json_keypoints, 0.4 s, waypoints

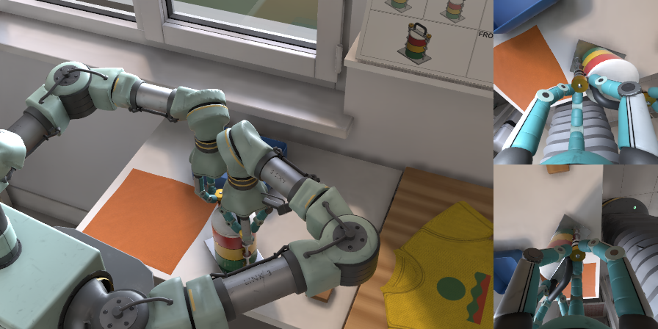R 421 -204 158, 0 0 -100, -86 52 0, 19, tips 0 -15 144, 18 3 146, -16 12 145. L 478 -92 157, 0 0 -100, 22 -98 0, 16, tips 0 32 147, 2 -7 146, -8 -1 146. Base. Camera -310 -677 1205, 60 38 -70, 50 -86 -4
{"right": {"points": [421.6, -203.8, 277.7, 438.2, -214.5, 157.7, 404.5, -194.2, 157.7], "thumb": [0.0, -15.1, 144.4], "index": [17.8, 2.8, 145.8], "middle": [-16.0, 11.9, 144.8]}, "left": {"points": [478.3, -92.5, 276.5, 481.9, -109.6, 156.5, 474.0, -74.8, 156.6], "thumb": [0.0, 31.6, 146.9], "index": [1.9, -7.2, 146.0], "middle": [-8.5, -1.4, 146.3]}, "base": [0.0, 0.0, 0.000]}

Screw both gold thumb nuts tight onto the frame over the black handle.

{"right": {"points": [421.0, -203.3, 278.7, 431.3, -210.0, 158.7, 410.5, -197.3, 158.7], "thumb": [0.0, -6.1, 140.4], "index": [-6.0, 3.4, 135.1], "middle": [-4.0, -0.1, 136.8]}, "left": {"points": [476.4, -93.2, 277.0, 478.6, -108.6, 157.0, 472.2, -77.3, 157.1], "thumb": [0.0, 14.5, 140.8], "index": [-12.5, 6.8, 132.8], "middle": [11.4, 6.6, 133.2]}, "base": [0.0, 0.0, -0.001]}
